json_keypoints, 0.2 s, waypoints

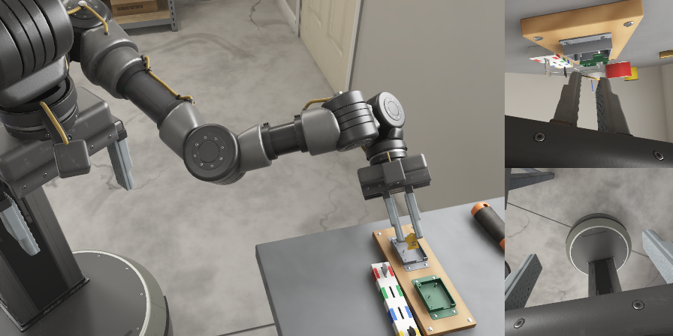R 526 -40 293, 0 0 -100, 0 -100 0, 110. L 756 362 55, 70 -55 -47, 71 63 32, 18. Camera 901 -172 678, -49 54 -69, 75 66 -2
{"right": {"points": [525.9, -39.5, 412.8, 526.2, 25.4, 292.8, 525.6, -104.6, 292.9]}, "left": {"points": [672.5, 427.7, 111.0, 769.3, 374.2, 60.9, 742.6, 350.4, 48.9]}}

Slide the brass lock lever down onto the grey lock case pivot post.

{"right": {"points": [525.9, -39.3, 412.8, 526.2, 25.6, 292.8, 525.6, -104.4, 292.9]}, "left": {"points": [667.9, 434.6, 100.0, 766.3, 380.7, 54.4, 744.6, 357.0, 47.4]}}
